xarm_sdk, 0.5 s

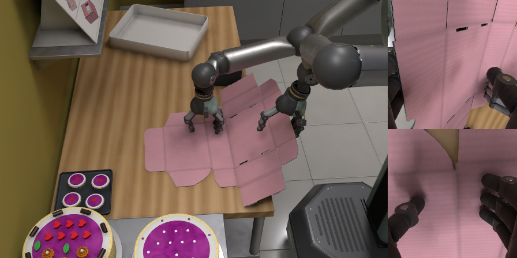R 665 -62 840, -1 0 -100, -100 -7 1, 65, tips 0 -42 145, 23 41 146, 0 41 146, -23 41 146. L 449 65 949, 32 2 -95, 95 5 32, 82, tips 0 51 145, 23 -49 147, 0 -49 147, -23 -49 147. Base. Camera 736 1036 1992, -2 -69 -73, -100 5 -2
right.set_servo_cartesian([665.0, -61.7, 840.0, 179.6, 0.1, -85.9])
right.set_gripper_position(441)
right.move_thumb(0.0, -42.4, 144.7)
right.move_index(23.0, 41.0, 145.9)
right.move_middle(0.0, 40.7, 146.0)
right.move_ring(-23.0, 40.5, 146.0)
left.set_servo_cartesian([448.7, 65.3, 949.3, 161.4, -0.2, 93.3])
left.set_gripper_position(555)
left.move_thumb(0.0, 50.9, 145.4)
left.move_index(23.0, -48.9, 146.8)
left.move_middle(0.0, -49.0, 146.7)
left.move_ring(-23.0, -49.4, 146.8)
base.move(0.0, 0.0, 0.0)

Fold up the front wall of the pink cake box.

right.set_servo_cartesian([662.8, -61.6, 831.9, 179.7, 0.1, -85.8])
right.set_gripper_position(474)
right.move_thumb(0.0, -44.8, 144.9)
right.move_index(23.0, 43.5, 146.3)
right.move_middle(0.0, 43.5, 146.4)
right.move_ring(-23.0, 43.5, 146.4)
left.set_servo_cartesian([522.3, 69.0, 1013.1, 166.8, -0.1, 93.6])
left.set_gripper_position(540)
left.move_index(23.0, -45.9, 146.8)
left.move_middle(0.0, -46.5, 147.0)
left.move_ring(-23.0, -46.0, 147.3)
base.move(0.1, 0.0, 0.0)
